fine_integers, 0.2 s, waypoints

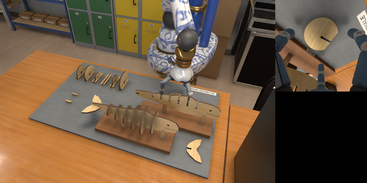R 390 203 71, 1 0 -100, -49 87 0, 126, tips 0 -71 146, 61 36 146, -62 35 146. Base. Camera 1045 424 686, -62 -41 -67, -55 84 -1
38954,20275,7064,-7864,30360,10,12560,0,-7059,14618,6128,3550,14650,-6154,3539,14643,0,0,0

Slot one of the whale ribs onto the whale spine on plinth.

39008,20285,6709,-7817,30341,5,12513,0,-7061,14619,6088,3487,14636,-6157,3545,14637,-1,-10,-1
